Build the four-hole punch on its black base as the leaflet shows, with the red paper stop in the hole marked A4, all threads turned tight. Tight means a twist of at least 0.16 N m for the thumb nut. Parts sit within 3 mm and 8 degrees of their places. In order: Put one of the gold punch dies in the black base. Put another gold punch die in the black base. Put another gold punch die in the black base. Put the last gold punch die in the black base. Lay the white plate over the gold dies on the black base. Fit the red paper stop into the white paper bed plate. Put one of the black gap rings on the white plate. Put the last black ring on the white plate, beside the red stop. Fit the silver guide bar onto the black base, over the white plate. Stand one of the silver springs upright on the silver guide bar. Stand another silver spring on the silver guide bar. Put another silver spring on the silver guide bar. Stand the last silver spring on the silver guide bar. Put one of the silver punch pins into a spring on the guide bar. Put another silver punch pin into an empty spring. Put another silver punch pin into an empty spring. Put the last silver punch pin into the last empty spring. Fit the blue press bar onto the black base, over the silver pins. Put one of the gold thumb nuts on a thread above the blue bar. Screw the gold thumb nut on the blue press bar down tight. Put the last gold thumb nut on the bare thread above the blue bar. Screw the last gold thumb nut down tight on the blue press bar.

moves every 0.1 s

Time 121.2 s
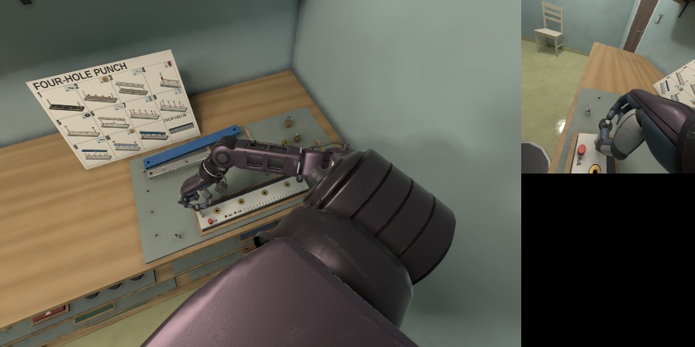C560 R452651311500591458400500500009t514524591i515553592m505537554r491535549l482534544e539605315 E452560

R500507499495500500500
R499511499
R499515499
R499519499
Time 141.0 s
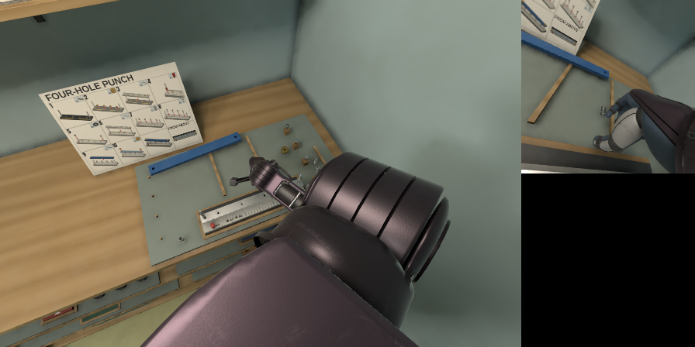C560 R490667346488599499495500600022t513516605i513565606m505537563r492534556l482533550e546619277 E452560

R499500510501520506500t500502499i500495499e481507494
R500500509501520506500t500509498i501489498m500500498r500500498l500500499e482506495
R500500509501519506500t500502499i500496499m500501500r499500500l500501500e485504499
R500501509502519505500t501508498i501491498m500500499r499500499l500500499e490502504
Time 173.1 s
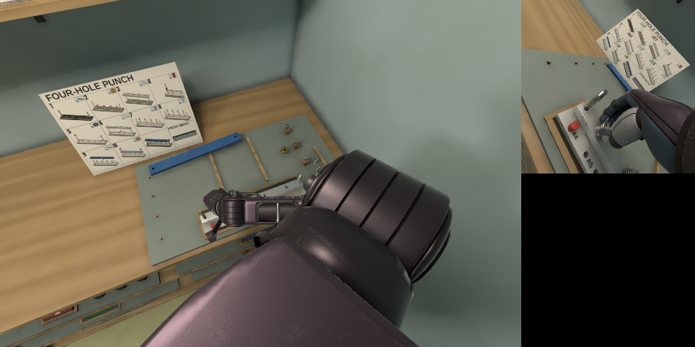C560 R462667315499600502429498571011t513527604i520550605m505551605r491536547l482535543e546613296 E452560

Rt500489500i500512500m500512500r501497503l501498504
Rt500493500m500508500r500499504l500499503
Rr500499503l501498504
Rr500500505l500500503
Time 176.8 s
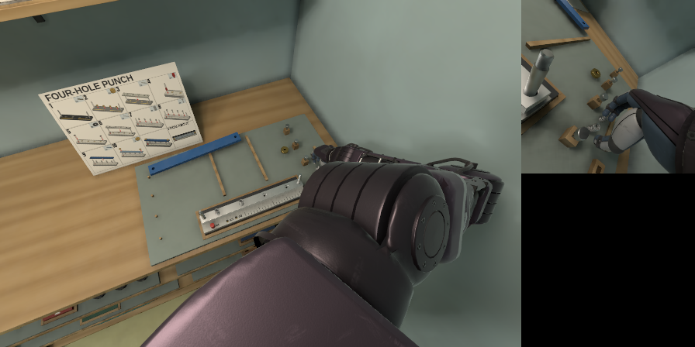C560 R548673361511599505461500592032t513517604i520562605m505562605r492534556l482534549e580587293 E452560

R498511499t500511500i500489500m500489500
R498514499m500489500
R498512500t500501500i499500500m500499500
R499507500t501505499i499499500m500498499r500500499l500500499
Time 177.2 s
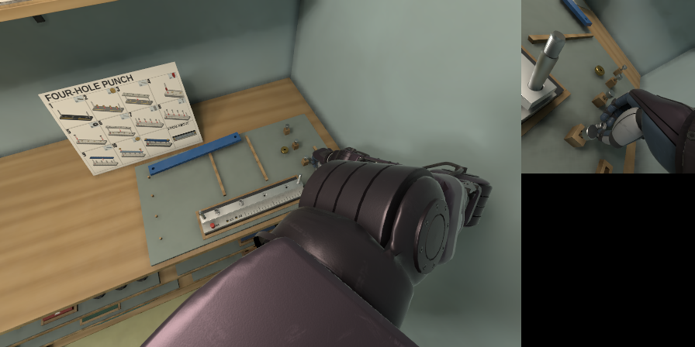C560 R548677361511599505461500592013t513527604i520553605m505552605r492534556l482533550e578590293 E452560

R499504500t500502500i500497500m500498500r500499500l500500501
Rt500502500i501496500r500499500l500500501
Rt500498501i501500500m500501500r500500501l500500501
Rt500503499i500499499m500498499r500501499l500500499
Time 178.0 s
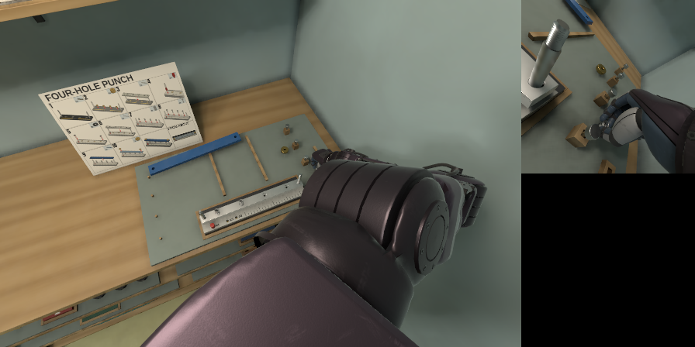C560 R548678361511599505461500592006t513531603i520550604m505550604r492534553l483533548e577591293 E452560

Ri499495499r500500498
Rm500494498r500500498l500500498
R499498499t500509497r500500498l500500498
R499496499
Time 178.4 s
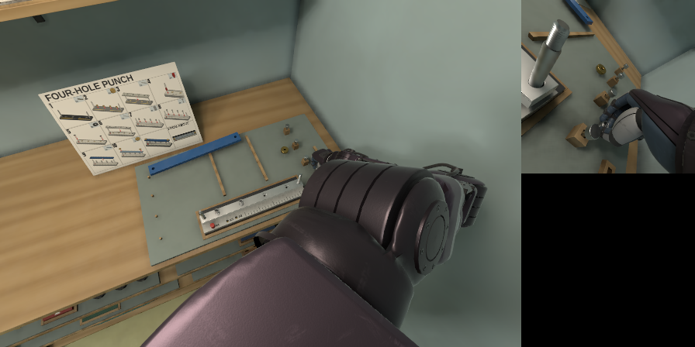C560 R548678361511599505461500592006t513531603i520550605m505549605r492533551l482533546e577591293 E452560

R499489500r500500498l500500498
R499478500
R498463499
R497450498r500501499l500501499
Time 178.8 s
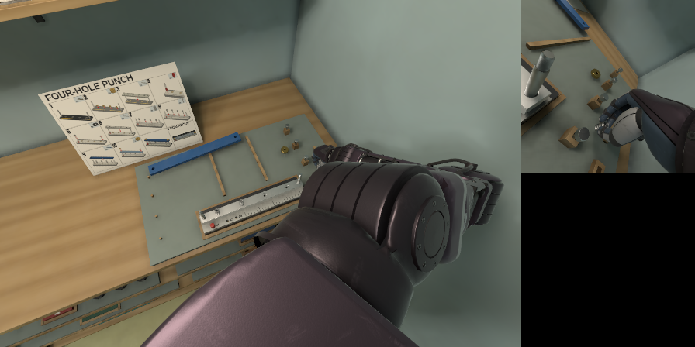C560 R548673361512599505461500592006t513531603i520550605m505549605r492533549l482533544e581586293 E452560

R490447492499496501500
R479454485497490501500
R470467478495485502500r499501499l500501499e510471505
R466479475494482502500e505484503
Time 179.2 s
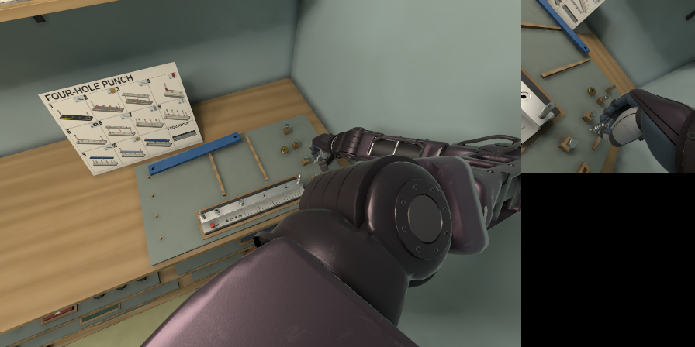C560 R543654357510599504454501589006t513531603i520550605m505549605r492534548l482534544e587572294 E452560

R464487473494481502500e501491505
R463489473494480502500e499494508
R462494472493480502500r500501499e497499509
R462501472493480501500e494507510
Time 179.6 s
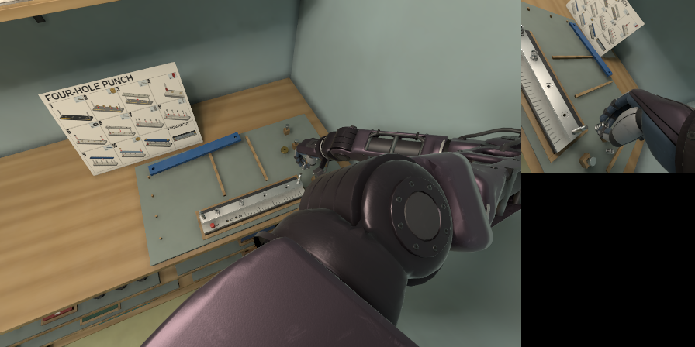C560 R528648345507600497430507571006t513531603i520550605m505549605r491535547l482535543e588570295 E452560

R467516476495484501500e490520506
R477534484497491501500e486532500
R488541492
R495535497
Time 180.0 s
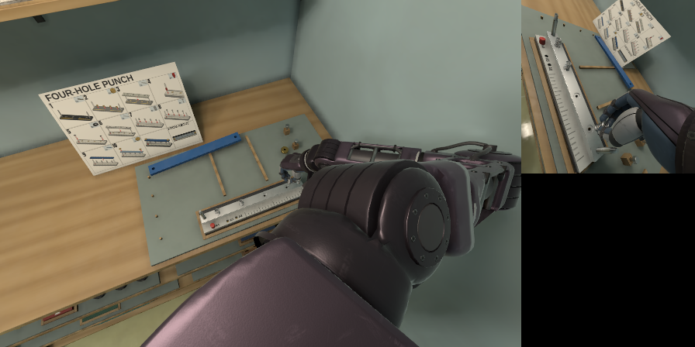C560 R518659338507600494421509560006t513531603i520550605m505549605r491536547l482535543e583581296 E452560

R498522499
R499512499
R499506499
R499502500
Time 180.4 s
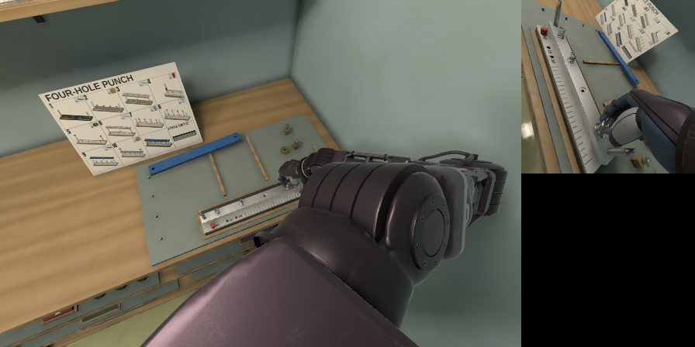C560 R518665337507600494421509560006t513531603i520550605m505549605r491536547l482535543e581584295 E452560

hold
hold
R499500500499500500500
R499500501495500500500
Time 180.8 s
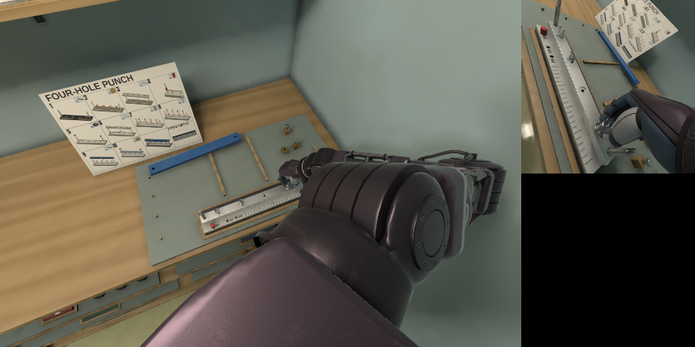C560 R518666338507600493421510560006t513531603i520550605m505549605r491536547l482535543e581584296 E452560

R498501503492500500500
R499502503493500500500
R499502502
R499502500
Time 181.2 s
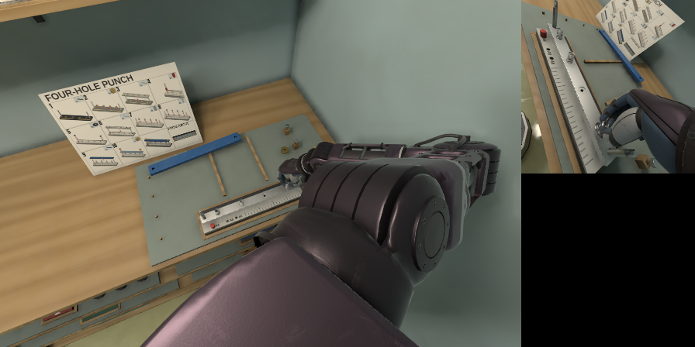C560 R518666338506599485421514559006t513531603i520550605m505549605r491536547l482535543e579581302 E452560

R499503499
R499503499
R499502499t499508497i499495498r500501500
R499500500
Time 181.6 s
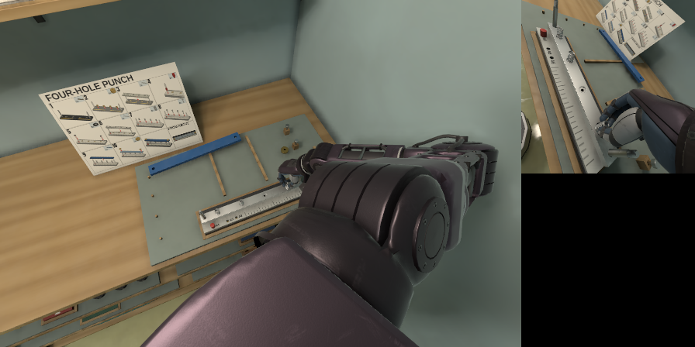C560 R518667339506599485421514559006t513531603i520549605m505549605r491536547l482535543e579582302 E452560

R499499499
hold
R499500499
hold
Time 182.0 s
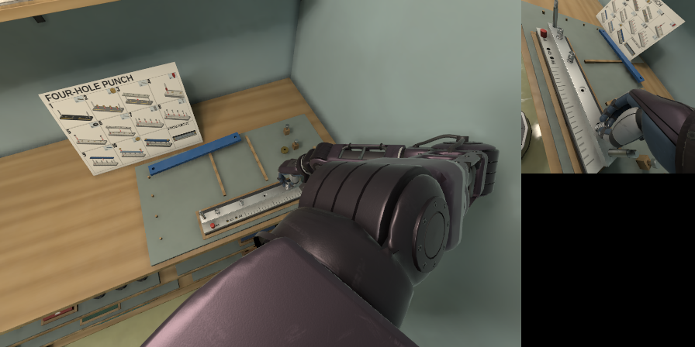C560 R518667339506599485421514559006t512530603i520549604m505549605r492536547l482535543e579582302 E452560

hold
R499499499
R499497499t501509498i499496499m499494497
R499494499
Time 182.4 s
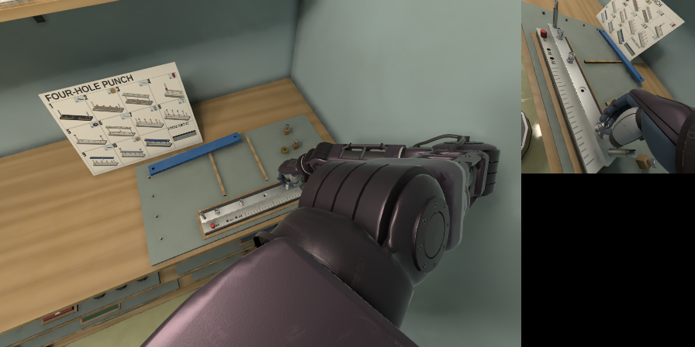C560 R518666338506599485421514559006t512530604i520549605m505549605r492536547l482535543e579581302 E452560

R499492500
R499493500
Rt501508497i499497499m501495498
Rt501506498m501496498
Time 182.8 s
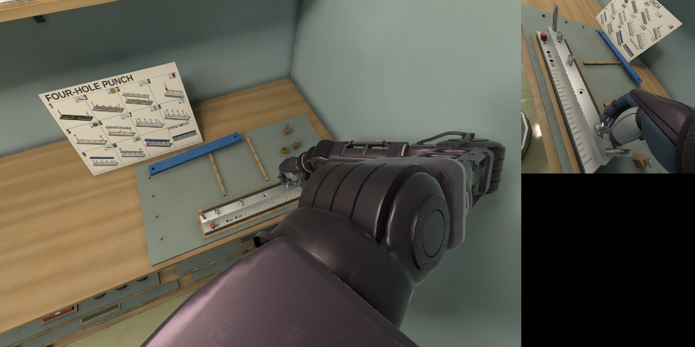C560 R518664339506599485421514559006t513530604i520549605m505549604r492536547l482535543e580580302 E452560

Rt500505498i500498499
Rm500497498
R498501499498500500500t500506498
R498504499496499500500t500509497i499497499m499496498
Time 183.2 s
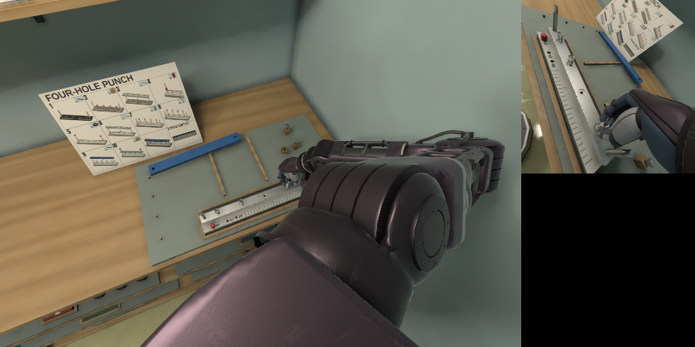C560 R518665338506598484421515559007t513530604i520549605m505549604r492536547l482535543e580580303 E452560

R498505500495500500500t501510497i499496499m499495498
R498505501m500494498
R499504500498500500500i499495498
R499503499t500509497
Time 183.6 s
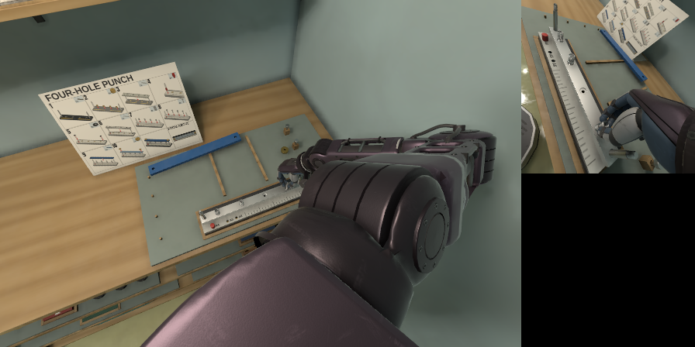C560 R518667338506598479420517558006t513530604i520549605m505549604r492536547l482535543e578579306 E452560

R499502500
hold
hold
R499500499
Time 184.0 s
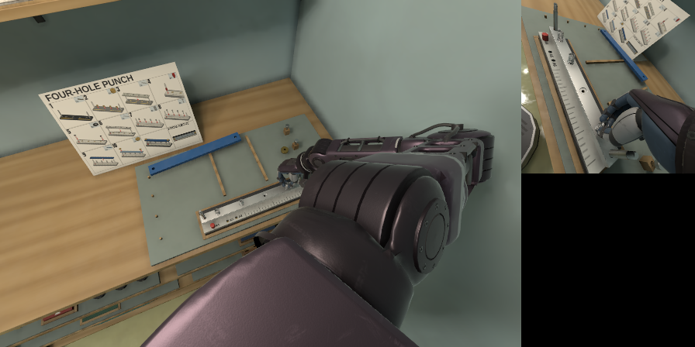C560 R518667339506598479420517558006t513530604i520549604m505549604r492536547l482535543e578579307 E452560

hold
hold
hold
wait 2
R499498499
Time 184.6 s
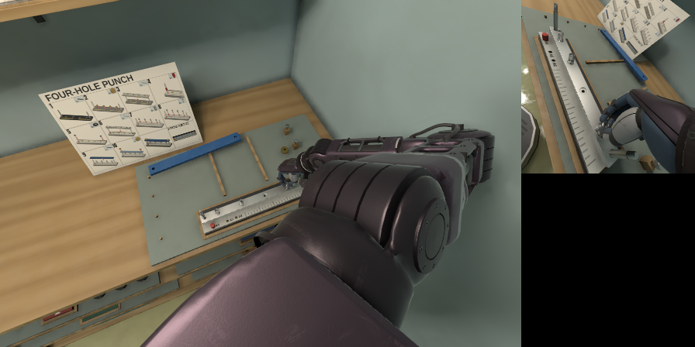C560 R518667338506598479420517558006t513530604i520549604m505549604r492536547l482535543e578579306 E452560

R499496499
R499493499
R498491500
R498493500i499497499
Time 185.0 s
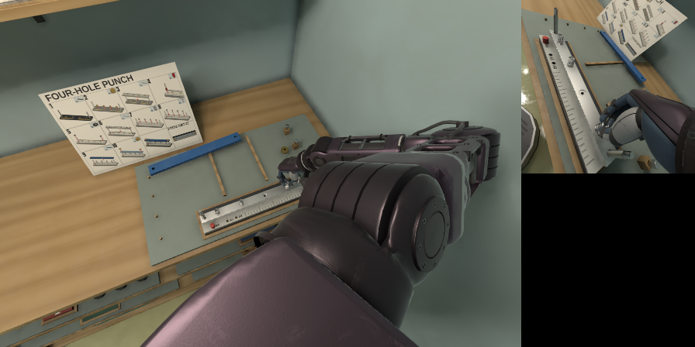C560 R518664338506598479420517558006t513530604i520549604m505549605r492536547l482535543e579577307 E452560

hold
hold
hold
R499499498505500500500
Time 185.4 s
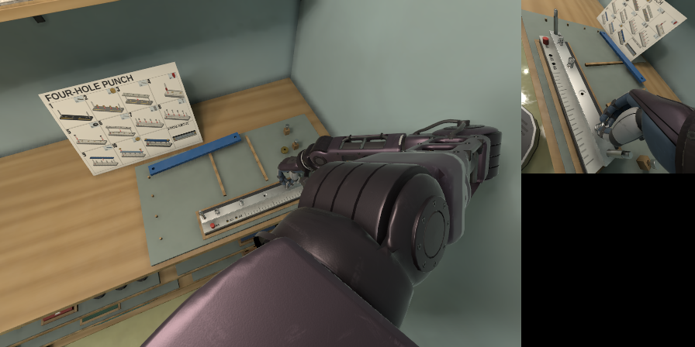C560 R518664338506598480420517558006t513530604i520549604m505549605r492536547l482535543e579577307 E452560

R499498497509500499500
R500498496511500499500
R500498497510500499500
R499501498507500499500
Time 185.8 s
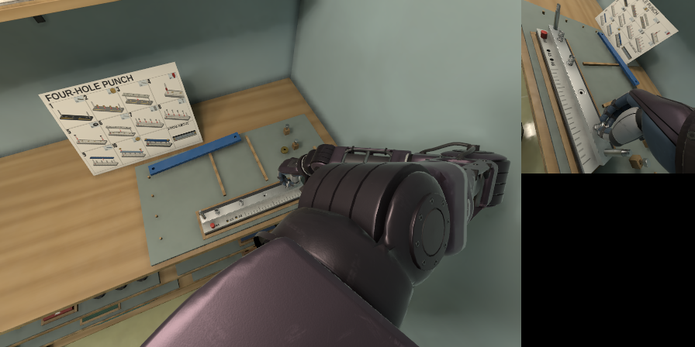C560 R518663338507600493420510560006t513530604i520549604m505549605r492536547l482535543e581582298 E452560

R499503500
R499504500
hold
hold
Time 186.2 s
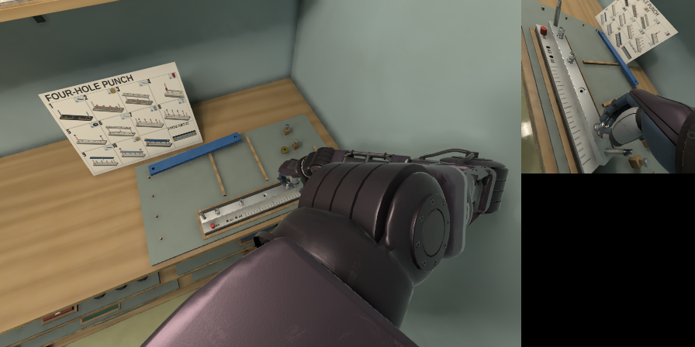C560 R518665338508600495420509560006t513530604i520549604m505549605r492536547l482535543e581584296 E452560

hold
R498500500499500500500
R498502501495500500500
R498504502491500500500
R499505502
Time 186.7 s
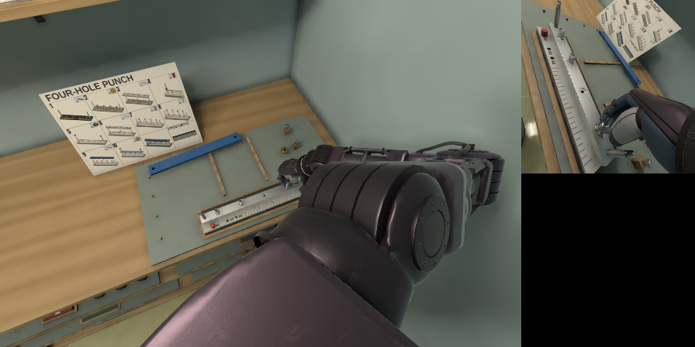C560 R518665338507599491420512559006t513530604i520549604m505549605r492536547l482535543e580582301 E452560

R499504501
R499503499499500499500
hold
R499501500
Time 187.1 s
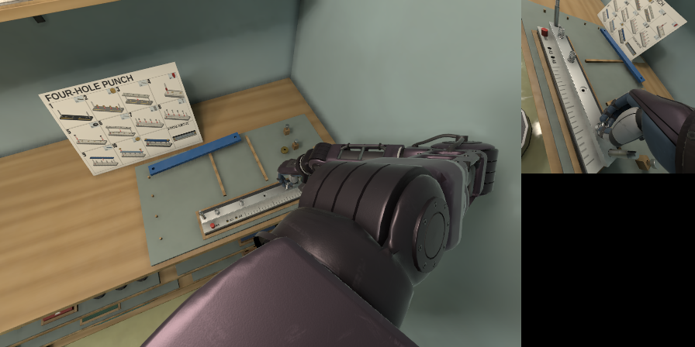C560 R518667338508599486420515559006t513530604i520549604m505549605r492536547l482535543e579582303 E452560

hold
hold
R499500499
hold
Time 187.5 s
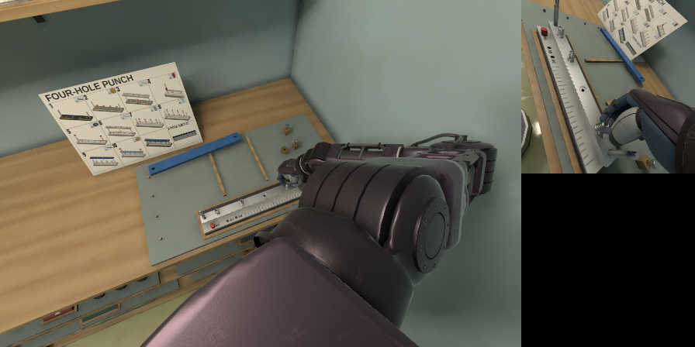C560 R518667338508599486420515559006t513530604i520549604m505549605r492536547l482535543e579581303 E452560

Rt500505499i500498500m500497499
Rt501500500i500499500m500499500
Rt500498500i500502500m500502500
Rt500496500i500504500m500504500
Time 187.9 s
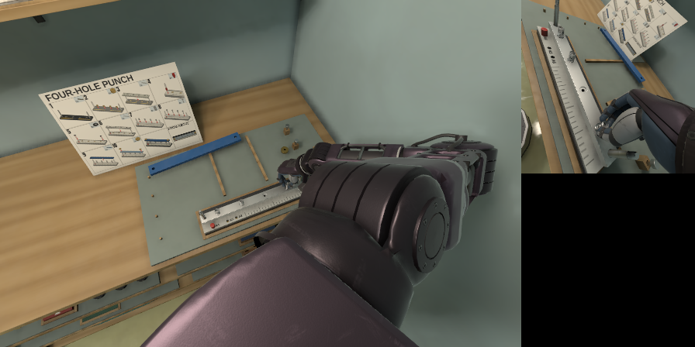C560 R518667338508599486421515559009t513529604i520550605m506550605r492536547l482535543e579582303 E452560

Rt499489500i500512500m500512500r500500501l500500501
Rt499489500i500512500m500512500r500498505l500499504
Ri500507500m500508500r500499503
Rr500498505l500499502
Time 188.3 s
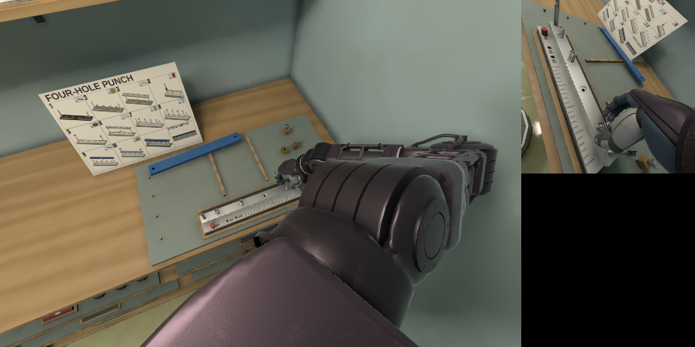C560 R518667338508599486421515559031t512518604i520562605m506562605r492535551l482534546e579582303 E452560

Rr500499504l501498503
Rl501499503
R499499500l501499502
R499498500r500500501l500500501
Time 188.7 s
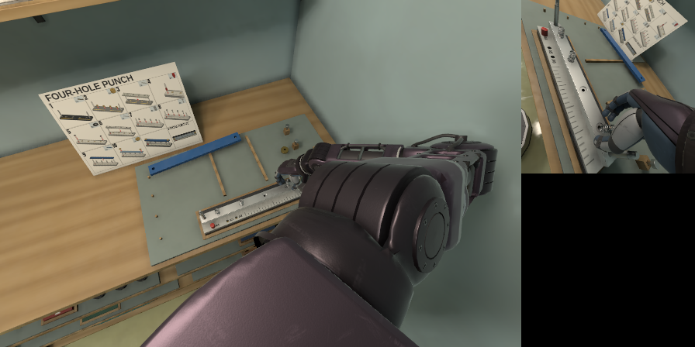C560 R518667338508599486421515559032t512517604i520561605m506562605r492534554l482532549e579582303 E452560

R499491499501501500500r500500501l500500501
R499482499501503500500
R502471501501507501500
R505461506502512501500
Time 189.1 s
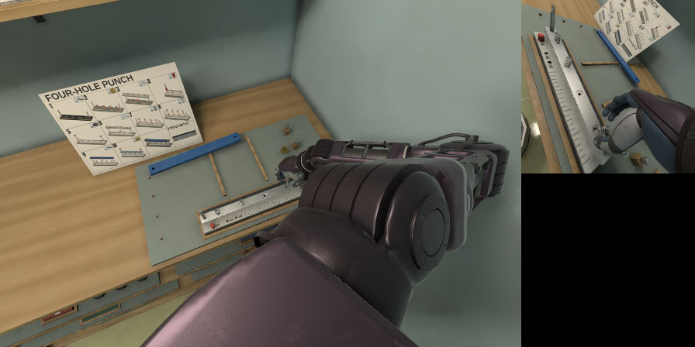C560 R518660339507599486423514562032t512517604i520561605m506562605r492534555l482532550e581579301 E452560

R513465514503516501500
R523480524504518501500
R531497532504519501500
R533508536504519501500
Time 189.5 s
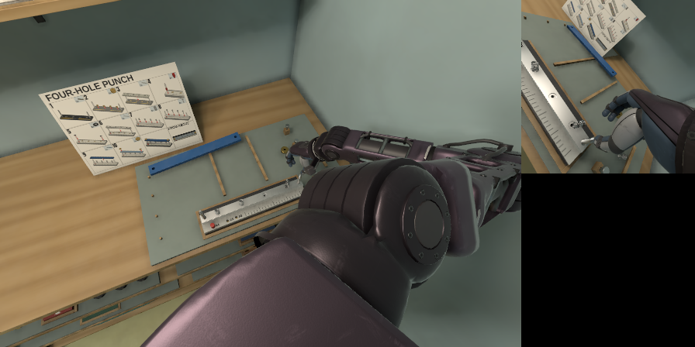C560 R526652347502599490439510578032t512517604i520561605m506562605r492534555l482532550e585577295 E452560

R534512537504520500500
R533513536504519500500
R532515535504519500500
R531518534505519499500
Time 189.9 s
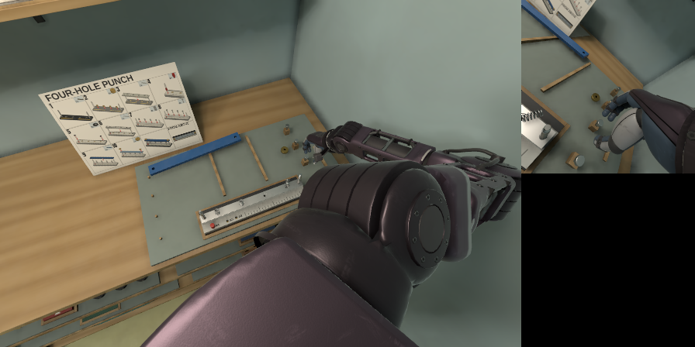C560 R539657361499600494461505592032t512517604i520561605m506562605r492534555l482532550e583582293 E452560

R526524529505519499500
R519532521504518499500
R511535511503514499500
R503529504502509499500
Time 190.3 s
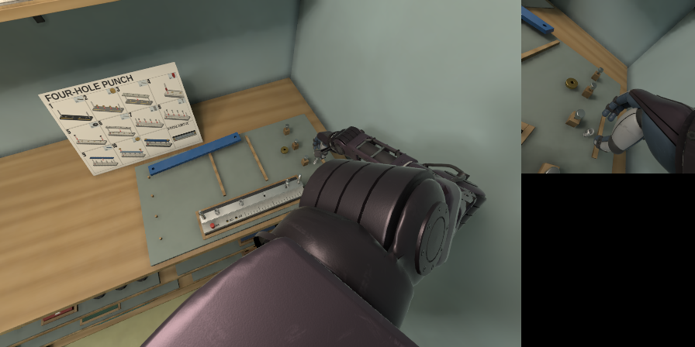C560 R548668370499600499483501599032t512517604i520561605m506562605r492534555l482532550e575594292 E452560

R499518501
R498508499501502499500
hold
hold
